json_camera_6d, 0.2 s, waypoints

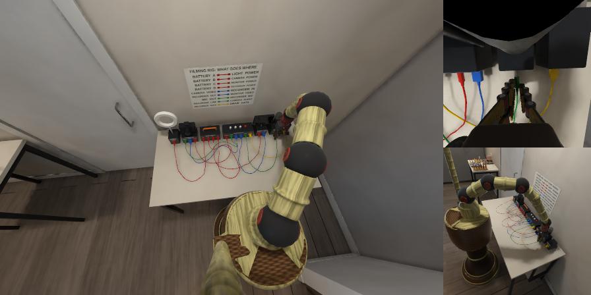R 439 -91 1187, 0 45 89, 99 -10 5, 10. Base. Head -6 61. Camera 1052, 0 -48 -88
{"arm": {"position": [0.439, -0.091, 1.187], "rotation": [-0.114, -0.886, 0.450, 0.993, -0.102, 0.051], "gripper": 0.010}, "base": [0.000, 0.000, 0.000], "head": [-0.109, 1.065]}

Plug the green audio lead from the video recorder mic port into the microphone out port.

{"arm": {"position": [0.439, -0.094, 1.188], "rotation": [-0.123, -0.885, 0.450, 0.992, -0.109, 0.056], "gripper": 0.000}, "base": [0.000, 0.000, 0.000], "head": [-0.109, 1.065]}
